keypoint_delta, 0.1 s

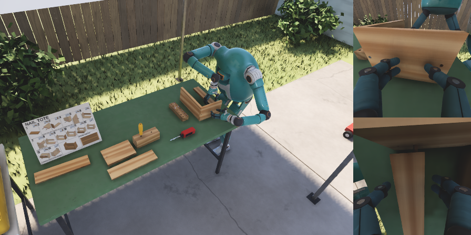R 359 1281 1587, -1 100 -5, -87 -3 -50, 86, tips 0 -54 145, 12 49 146, -12 49 147. L 382 1284 1463, -62 25 74, 77 4 64, 50, tips 0 34 146, 12 -33 147, -12 -33 147. Base. Camera 1359, 3 68 73, 100 -5 0

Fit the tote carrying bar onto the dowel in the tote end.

R500500500496500498504500502t500502500i500502500m500501500 L500500500496500497503500503t500500500i500499500m500499500
